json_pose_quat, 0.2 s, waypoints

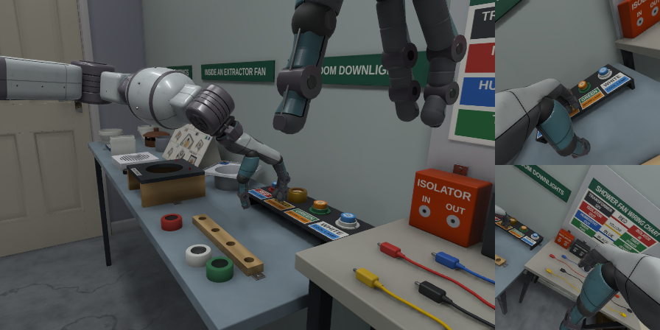R 552 -369 356, 0 0 -100, 100 0 0, 119, tips 21 -14 152, 30 130 154, 6 130 155. L 760 94 93, 5 0 -100, -100 1 -5, 74, tips 21 -10 153, 30 -105 154, 6 -105 154. Base. Camera 332 -561 379, 49 83 -25, 86 -50 1
{"right": {"position": [0.552, -0.369, 0.356], "rotation": [0.000, -0.707, -0.707, 0.002], "gripper": 0.119, "thumb": [0.021, -0.014, 0.152], "index": [0.030, 0.130, 0.154], "middle": [0.006, 0.130, 0.155]}, "left": {"position": [0.760, 0.094, 0.093], "rotation": [0.016, -0.702, 0.712, -0.016], "gripper": 0.074, "thumb": [0.021, -0.010, 0.153], "index": [0.030, -0.105, 0.154], "middle": [0.006, -0.105, 0.154]}, "base": [0.000, 0.000, 0.000]}

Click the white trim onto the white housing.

{"left": {"position": [0.731, 0.086, 0.086], "rotation": [0.014, -0.761, 0.649, -0.011], "thumb": [0.021, -0.011, 0.153], "middle": [0.006, -0.104, 0.154]}}
